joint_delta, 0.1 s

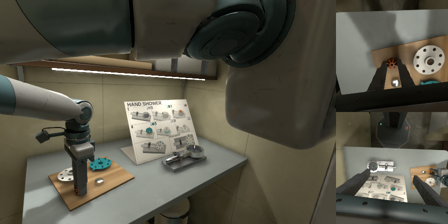R joints 136 10 -102 121 131 -68 98, 355 38 433, -1 -1 -100, 1 100 -1, 128. L joints 61 72 -93 122 64 -69 -22, 415 399 24, 0 0 -100, 97 22 0, 31. Torso joints 835. Base. Camera -113 429 406, 81 -54 -22, -54 -84 8

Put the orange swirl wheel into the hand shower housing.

L502501502503502497500469
